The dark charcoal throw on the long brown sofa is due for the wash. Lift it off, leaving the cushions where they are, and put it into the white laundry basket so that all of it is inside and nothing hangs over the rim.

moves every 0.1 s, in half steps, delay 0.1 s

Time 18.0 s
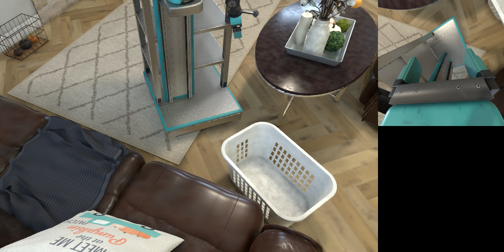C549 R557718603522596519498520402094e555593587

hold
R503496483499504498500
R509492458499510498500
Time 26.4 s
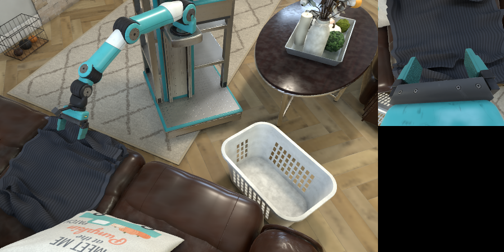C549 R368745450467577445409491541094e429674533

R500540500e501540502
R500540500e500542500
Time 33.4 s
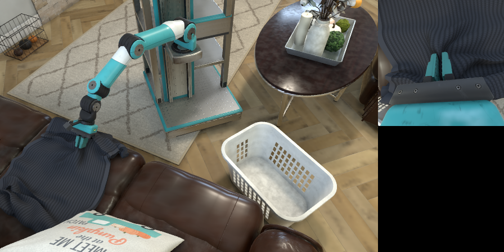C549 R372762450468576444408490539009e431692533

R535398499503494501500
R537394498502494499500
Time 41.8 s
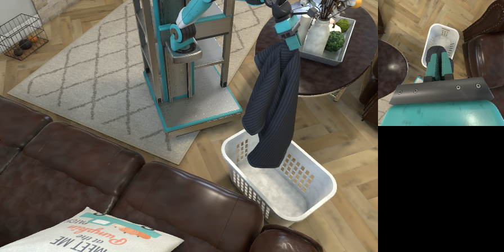C549 R593664484545580461450487414008e519642559

hold
hold
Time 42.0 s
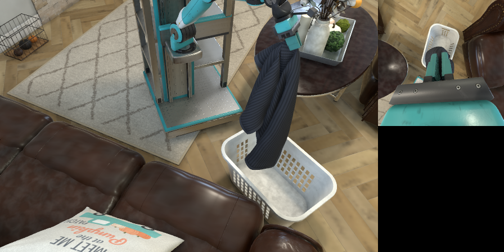C549 R593664484545580461450487414008e519642559

hold
hold
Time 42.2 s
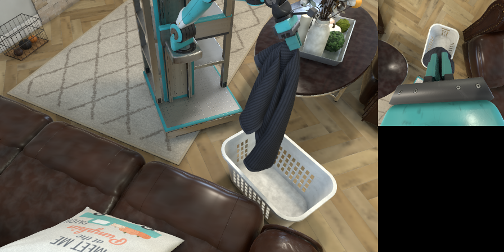C549 R593664484545580461450487414008e519642559

hold
hold
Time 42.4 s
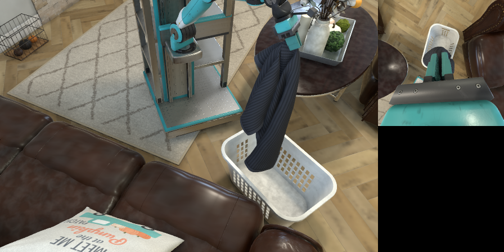C549 R593664484545580461450487414008e519642559

hold
hold
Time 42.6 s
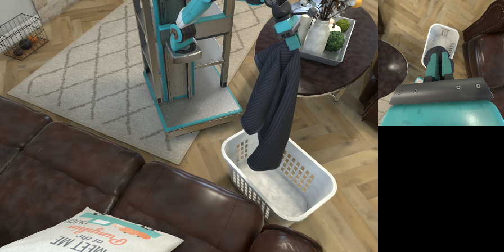C549 R593664484545580461450487414008e519642559

hold
hold
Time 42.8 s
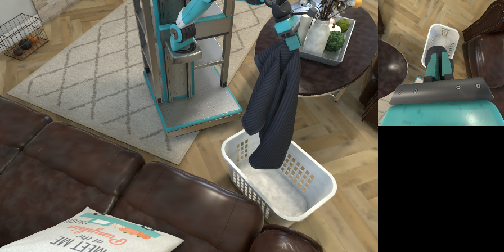C549 R593664484545580461450487414008e519642559

hold
hold
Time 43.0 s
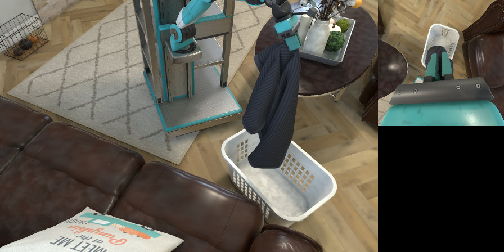C549 R593664484545580461450487414008e519642559

hold
hold
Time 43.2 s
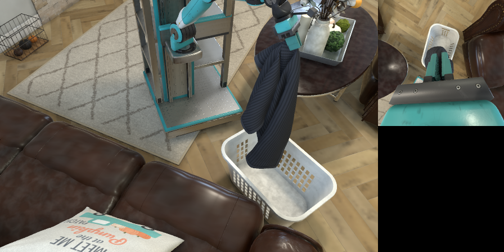C549 R593664484545580461450487414008e519642559

hold
hold
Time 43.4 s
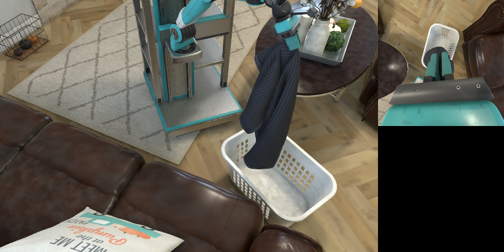C549 R593664484545580461450487414008e519642559

hold
hold
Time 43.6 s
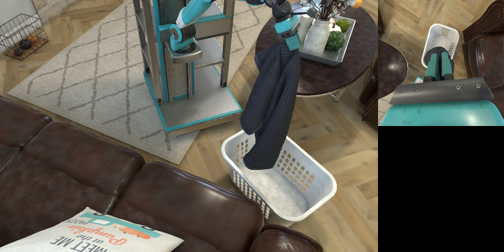C549 R593664484545580461450487414008e519642559

hold
hold
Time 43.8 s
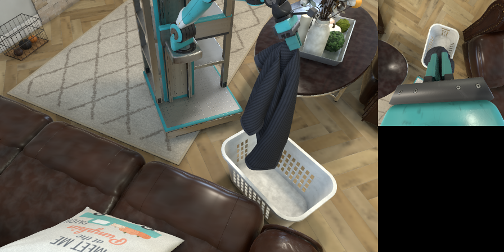C549 R593664484545580461450487414008e519642559

hold
hold
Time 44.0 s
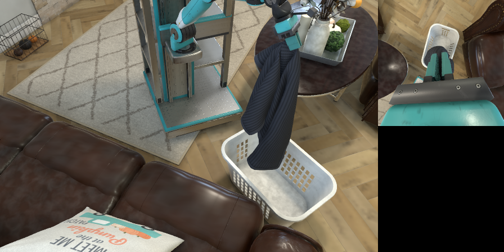C549 R593664484545580461450487414008e519642559

hold
hold
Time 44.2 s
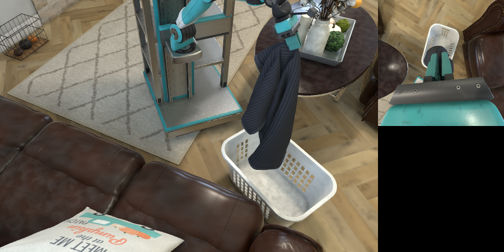C549 R593664484545580461450487414008e519642559

hold
hold
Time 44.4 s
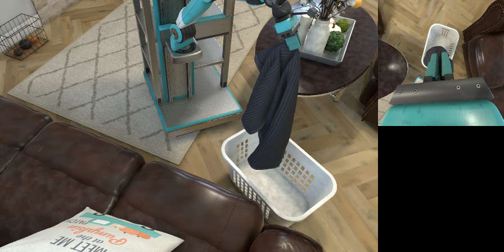C549 R593664484545580461450487414008e519642559

hold
hold
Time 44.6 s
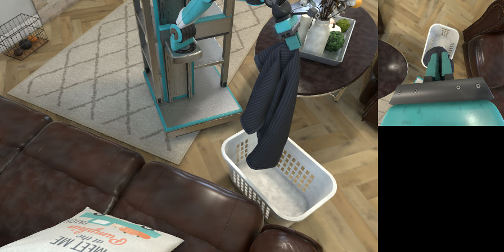C549 R593664484545580461450487414008e519642559

hold
hold
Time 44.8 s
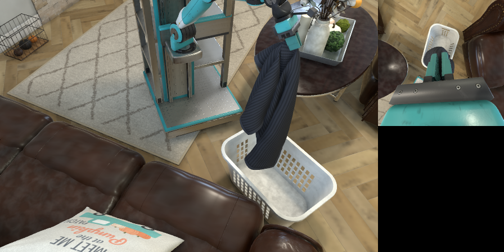C549 R593664484545580461450487414008e519642559

hold
hold
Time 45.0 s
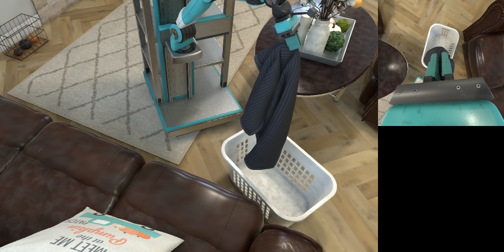C549 R593664484545580461450487414008e519642559

hold
hold
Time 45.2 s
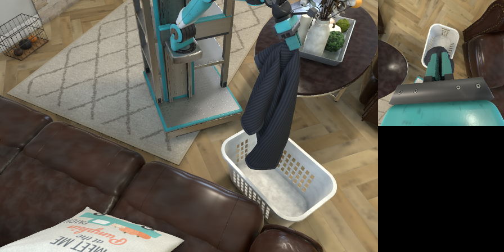C549 R593664484545580461450487414008e519642559

R507522496
R514550488
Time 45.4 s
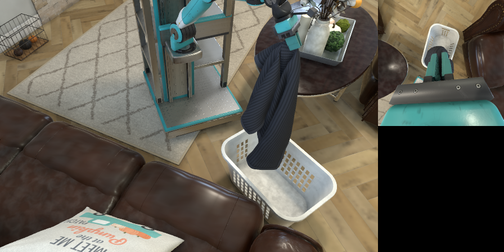C549 R593665484545580461450487414008e519642559

R520574482
R521584481500502500500
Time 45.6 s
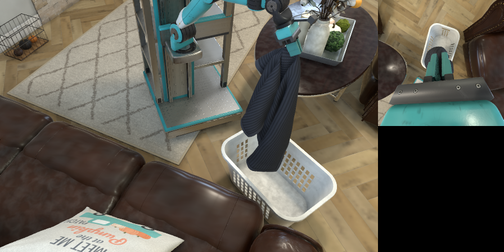C549 R596673482545580461450487414008e520643558

R523596480
R523596480500502500500
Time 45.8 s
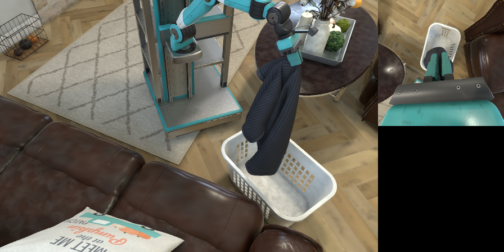C549 R598684480545581461449487415008e523646556

R521600481
R521600484502500499500
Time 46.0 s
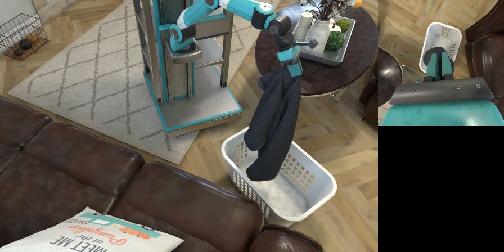C549 R601696477544581461448487415008e525649554

R517600486502502499500
R515604486
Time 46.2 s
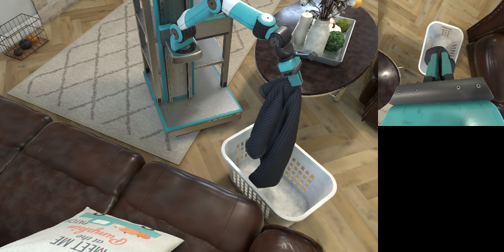C549 R603707476544581461448488416008e528653551

R514602488
R512600490500502500500
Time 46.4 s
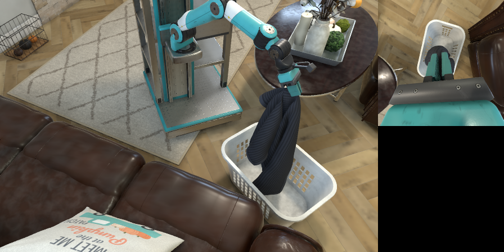C549 R604719474544581461447488416008e531657548

R512602492502502499500
R510604493
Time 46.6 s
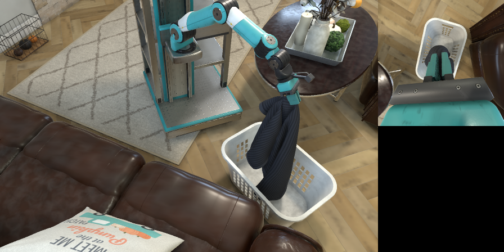C549 R606730473544581461446489416008e534662546

R506602494502502499500
R502604496
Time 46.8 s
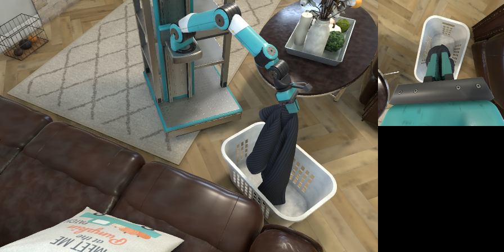C549 R607742472544581461446490417008e536668543

R502602499
R500602500
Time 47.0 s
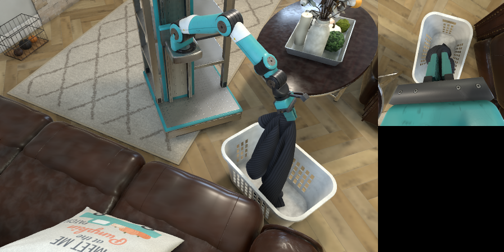C549 R607753472544581461446490417008e538674541

R499606503502502499500
R498602504
